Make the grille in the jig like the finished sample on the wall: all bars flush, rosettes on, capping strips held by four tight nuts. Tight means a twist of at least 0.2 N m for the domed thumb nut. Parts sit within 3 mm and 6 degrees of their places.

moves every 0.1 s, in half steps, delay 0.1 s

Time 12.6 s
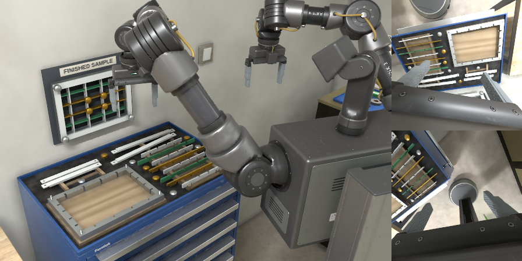C529 R561631569500600500595500530110e618567538 L456631520500600500405500469110e478562459

hold
R500496500 L500496500
R500486500e500488500 L500486500e500488500
R502474500e502472502 L502474500e500474500
R502460500e502458502 L502460500e500460500
R502450500e498454496 L502450498e504454500
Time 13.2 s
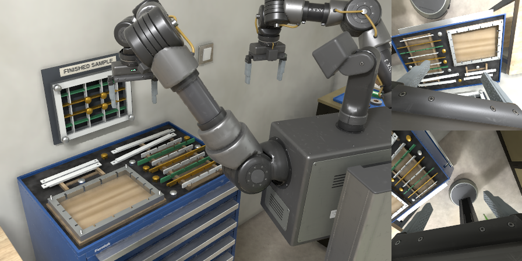C529 R560627569500600500595500530110e618565538 L456628520500600500405500469110e478560459

R500442500e494450490 L500440500e508448502
R500448498e496452494 L500446500e504450502
R500454498e500454500 L500454500e500454500
R500456500e500456502 L500458500e498456500
R500454502e500454500 L500454500e500454500
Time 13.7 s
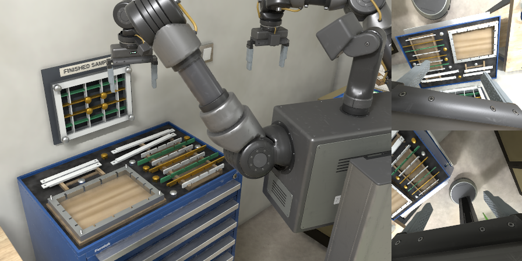C529 R561614569500600500595500530110e617553537 L456615520500600500405500469110e479548460

R500454500e500454500 L500454500e500454500
R502454500e500454500 L502454500e500454500
R502454500e500456502 L502454500e500454500
R502454500e500456500 L502454500e500454500
R500454500e500454500 L500454500e500454500
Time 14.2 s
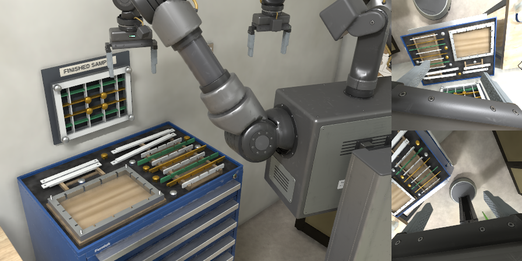C529 R561603569500600500595500530110e617542537 L456604520500600500405500469110e479537460

R500454500e500454498 L500452500e500454500
R500456500e500456500 L500456498e498456500
R500458500e502456502 L500458500e496458498
R500466500e506458510 L500466500e492460498
R500478500e505470512 L500478500e492470498
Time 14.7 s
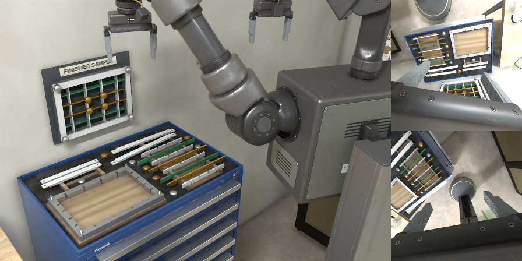C529 R560592569500600500595500530110e617530537 L456593520500600500405500469110e479526459

hold
hold
hold
hold
R502498498
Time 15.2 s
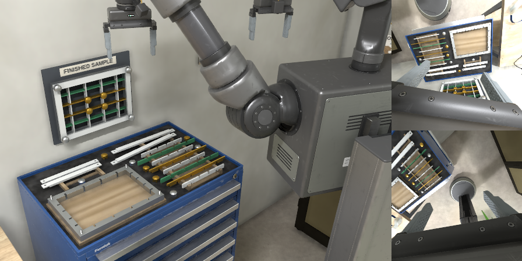C529 R560590569500600500595500530110e618527538 L456591520500600500405500469110e478522459

hold
L502498500 B500500497
B500500491
B500500481
B500500472
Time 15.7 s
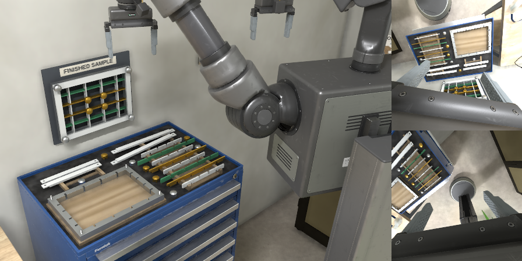C529 R562590569500600500596500529110e619527538 L457591522500600500404500471110e478522460

L504498504 B500500463
R506500502 B500500455
B500500447
L504498500 B500500439
R502498500 L504498500 B500500433
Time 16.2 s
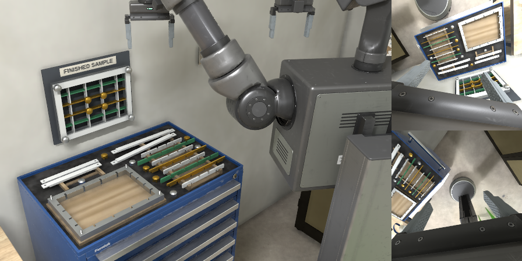C529 R578590574500600500599500516110e631527535 L467591541500600500401500484110e480522477

B500500428
R504498500 B500500423
B500500419
L504500500 B500500415
B500500414
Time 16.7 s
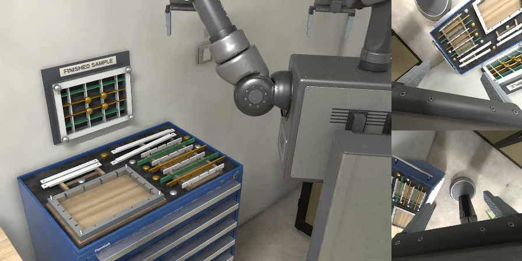C529 R610590575500600500599500490110e651526524 L495591572500600500400500510110e490522508

R502500498 B500500413
B500500412
L500498498 B500500414
B500500416
B500500418
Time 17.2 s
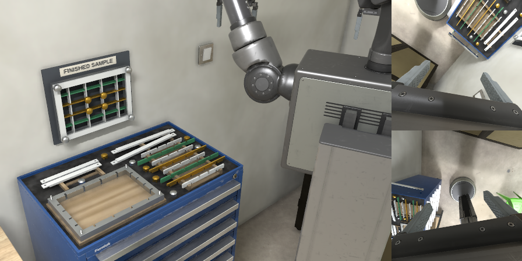C529 R650590565500600500590500457110e670526506 L541591601500600500409500542110e512522539

B500500422
B500500427
B500500433
L496500500 B500500439
B500500448
